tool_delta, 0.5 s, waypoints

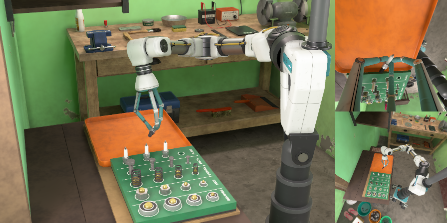R -50 742 1488, 18 96 -23, 96 -21 -16, 6, tips 0 -15 198, 5 5 197, -5 4 196. Base. Camera 825, 0 41 91, 100 1 0

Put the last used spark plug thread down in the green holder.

R478523491480488545494t500516494i493489496m507487495 B500500500
